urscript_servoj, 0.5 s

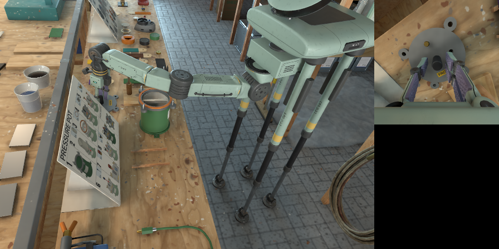R joints 3 98 89 50 85 90 -7, 841 -334 39, 7 -7 -99, -72 -69 0, 40. Torso joints 596. Base. Camera 1034 755 879, -40 -62 -67, -88 46 10
servoj([0.0437, 1.7121, 1.5615, 0.8775, 1.4821, 1.5670, -0.1225])
rq_move(169)
set_torso([0.596])
set_base([0.000, 0.000, 0.0000])

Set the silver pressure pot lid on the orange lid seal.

rq_move(254)
